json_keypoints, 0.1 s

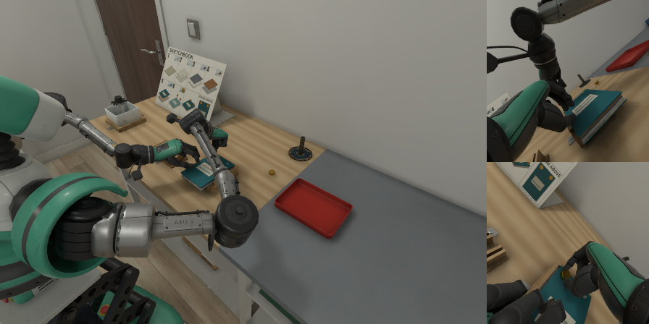R 565 -189 64, 3 1 -100, 100 -1 3, 5, tips 6 32 123, 17 60 125, 6 45 63, -10 43 56, -22 42 51. L 478 -161 69, 49 -45 -75, -56 51 -66, 11, tips 15 -34 124, 24 -61 125, 6 -60 125, -10 -40 66, -22 -39 60. Base. Camera -67 -630 638, 69 35 -63, 44 -90 -1
{"right": {"points": [561.8, -189.4, 184.1, 552.2, -188.5, 63.9, 577.7, -188.9, 64.5], "thumb": [5.9, 31.9, 122.7], "index": [16.6, 60.1, 125.1], "middle": [6.4, 44.6, 62.8], "ring": [-9.7, 43.1, 55.8], "little": [-22.0, 41.7, 50.8]}, "left": {"points": [419.8, -107.8, 159.3, 469.4, -153.4, 58.7, 486.9, -169.2, 79.4], "thumb": [15.2, -34.4, 124.1], "index": [24.2, -61.2, 124.8], "middle": [5.8, -60.5, 125.1], "ring": [-10.2, -40.2, 65.8], "little": [-21.5, -38.8, 59.6]}, "base": [0.0, 0.0, 0.000]}

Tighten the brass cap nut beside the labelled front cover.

{"right": {"points": [564.5, -186.9, 183.8, 558.2, -184.0, 63.6, 577.1, -190.5, 64.1], "thumb": [24.6, 65.3, 107.6], "index": [22.3, 27.7, 108.2], "middle": [6.3, 44.4, 63.1], "ring": [-9.8, 43.3, 55.7], "little": [-21.7, 41.7, 50.8]}, "left": {"points": [423.2, -108.1, 149.4, 465.8, -146.8, 40.6, 496.5, -174.7, 76.3], "thumb": [11.1, -11.1, 126.5], "middle": [5.7, -60.4, 125.0], "little": [-21.3, -38.7, 59.7]}, "base": [0.0, 0.1, 0.000]}
